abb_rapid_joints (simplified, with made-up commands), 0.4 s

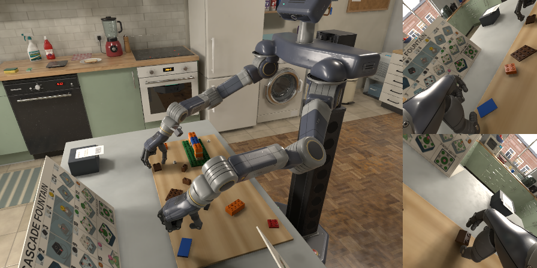R joints 5 64 -60 55 28 -66 40, 675 -23 38, 0 1 -100, 100 6 0, 44, tips 15 17 124, 24 76 125, 6 77 125, -10 40 66, -22 39 59. L joints 41 75 -48 34 72 -71 -46, 670 413 98, -1 1 -100, -89 46 1, 32, tips 15 -14 108, 16 -79 109, 6 -44 74, -10 -40 66, -21 -39 59. Torso joints 565. Base. Camera 767 972 699, -25 -84 -47, -95 30 -3
T_ROB_R: MoveAbsJ [5.2,63.6,-60.2,54.6,28.5,-66.2,40.4], v10, fine, tool0;
T_ROB_R: g_MoveTo 44.2;
T_ROB_R: Set_thumb [15.0,17.2,124.5];
T_ROB_R: Set_index [23.8,76.3,125.4];
T_ROB_R: Set_middle [6.4,76.5,125.1];
T_ROB_R: Set_ring [-10.0,40.2,65.7];
T_ROB_R: Set_little [-21.5,39.3,59.2];
T_ROB_L: MoveAbsJ [40.9,74.8,-48.5,33.6,72.3,-71.4,-46.1], v10, fine, tool0;
T_ROB_L: g_MoveTo 32.0;
T_ROB_L: Set_thumb [15.5,-14.4,108.0];
T_ROB_L: Set_index [15.8,-79.2,108.5];
T_ROB_L: Set_middle [6.4,-43.7,73.8];
T_ROB_L: Set_ring [-10.0,-39.9,66.0];
T_ROB_L: Set_little [-21.1,-38.7,59.4];
Set_torso [565.3];
Set_base [0.0,0.0,0.0];

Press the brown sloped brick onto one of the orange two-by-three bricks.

T_ROB_R: MoveAbsJ [5.0,62.4,-60.5,53.7,27.8,-64.4,40.3], v40, fine, tool0;
T_ROB_R: g_MoveTo 30.5;
T_ROB_R: Set_thumb [15.0,23.6,124.5];
T_ROB_R: Set_index [23.8,67.8,125.4];
T_ROB_R: Set_middle [6.3,68.1,125.1];
T_ROB_R: Set_ring [-10.1,40.4,65.6];
T_ROB_R: Set_little [-21.4,39.5,59.2];
T_ROB_L: g_MoveTo 31.9;
T_ROB_L: Set_thumb [15.5,-15.1,107.4];
T_ROB_L: Set_index [15.7,-79.3,108.6];
T_ROB_L: Set_middle [6.4,-43.7,73.9];
T_ROB_L: Set_ring [-10.1,-40.0,66.2];
T_ROB_L: Set_little [-20.8,-38.8,58.9];
Set_base [0.0,0.1,0.0];
